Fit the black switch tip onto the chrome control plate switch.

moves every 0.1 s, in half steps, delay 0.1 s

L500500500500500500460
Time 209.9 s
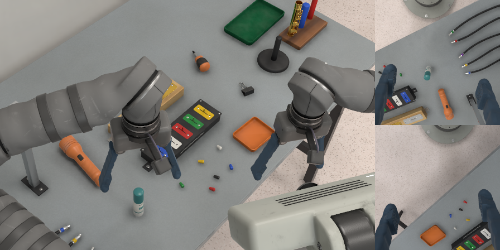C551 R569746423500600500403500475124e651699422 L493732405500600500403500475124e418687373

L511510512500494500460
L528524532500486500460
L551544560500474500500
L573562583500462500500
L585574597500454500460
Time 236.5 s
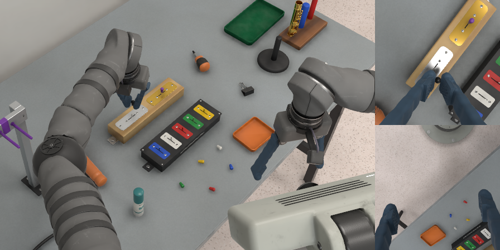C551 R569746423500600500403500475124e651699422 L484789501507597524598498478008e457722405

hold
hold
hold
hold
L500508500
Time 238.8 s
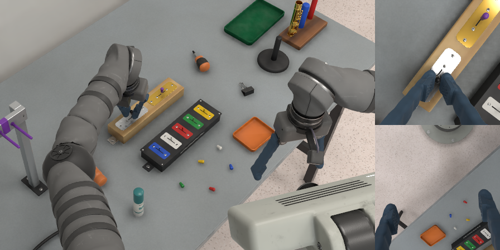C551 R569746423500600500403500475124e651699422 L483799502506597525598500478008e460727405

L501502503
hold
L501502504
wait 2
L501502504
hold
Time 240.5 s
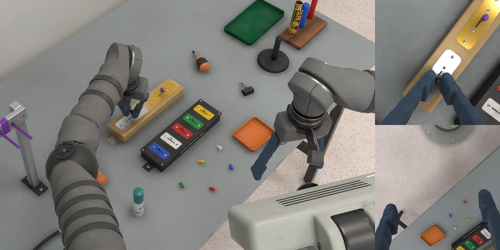C551 R569746423500600500403500475124e651699422 L483799503506597525598500478008e461726406

hold
L500506500
L500508500
L500510500
hold
hold
L500510500
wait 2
L500512500
hold
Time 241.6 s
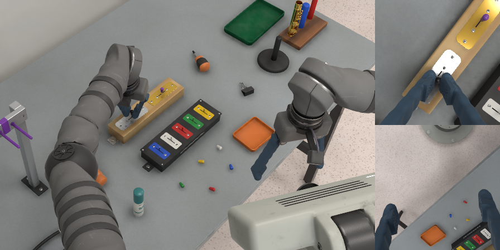C551 R569746423500600500403500475124e651699422 L483799503506597525598500478008e461727405

hold
L500512500
L500514500
L500516500
L500518500
L500518500
L500520500
hold
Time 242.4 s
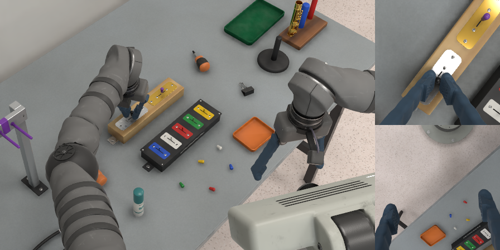C551 R569746423500600500403500475124e651699422 L483800503506597525598500478008e461727405

L500514500
hold
hold
hold
L500512500
L500508500
L500504500
L500500500
hold
L500498500
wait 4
L500496500
hold
hold
L500498500500500500524
hold
hold
L500494500
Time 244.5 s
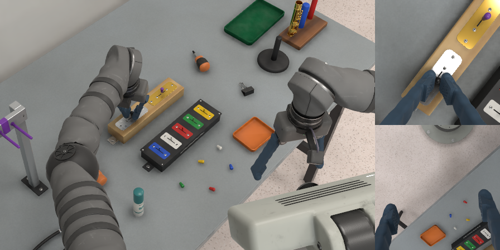C551 R569746423500600500403500475124e651699422 L483800503506597525598500478008e461727405

L498468499e490492499
L495436496
L475400492
L456374486
L430364483
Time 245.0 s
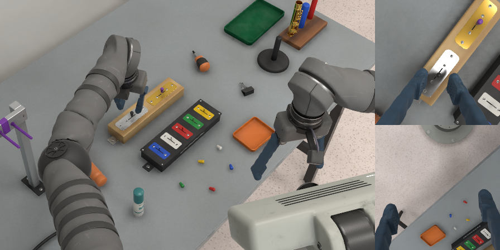C551 R569746423500600500403500475124e651699422 L481789502506597526598500478032e458724405

L419366477
L423384478
L434406482
L458442487
L479470494
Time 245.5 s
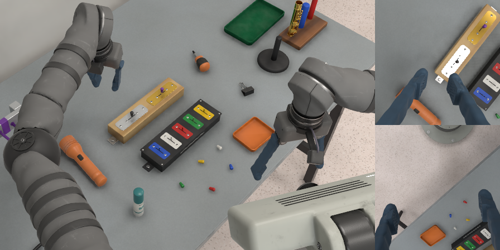C551 R569746423500600500403500475124e651699422 L467765498506596526598500478032e446711401

hold
hold
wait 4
L499502502
hold
hold
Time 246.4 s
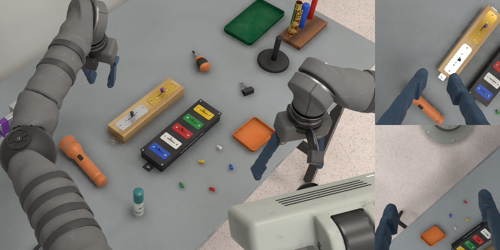C551 R569746423500600500403500475124e651699422 L465763498506597525598500478032e444708400

hold
hold
hold
hold
hold
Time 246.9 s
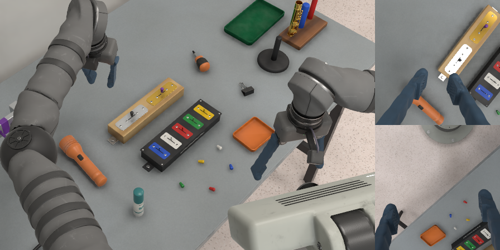C551 R569746423500600500403500475124e651699422 L465763498506597525598500478032e444708400

hold
hold
hold
hold
hold
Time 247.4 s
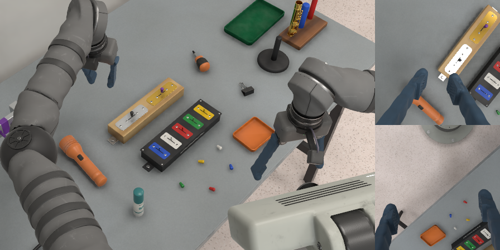C551 R569746423500600500403500475124e651699422 L465763498506597525598500478032e444708400

done
